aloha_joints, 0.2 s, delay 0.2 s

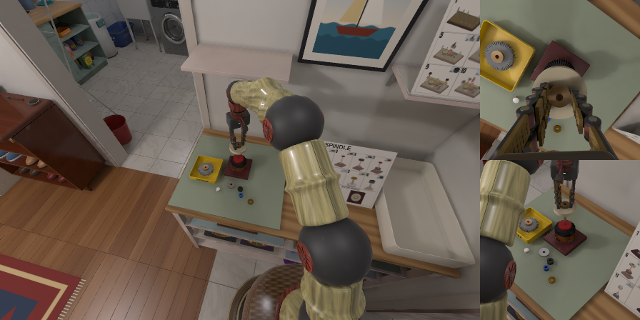R joints -19 31 22 67 0 60 -5, 696 228 1056, 0 -1 -100, 40 -92 0, 31. Torso joints 286. Camera 55 198 1769, 60 2 -80, 4 -100 0
[-0.331, 0.543, 0.383, 1.168, -0.004, 1.046, -0.079, 0.23, 0.286]

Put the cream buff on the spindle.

[-0.340, 0.546, 0.395, 1.176, -0.029, 1.019, -0.056, 0.16, 0.286]
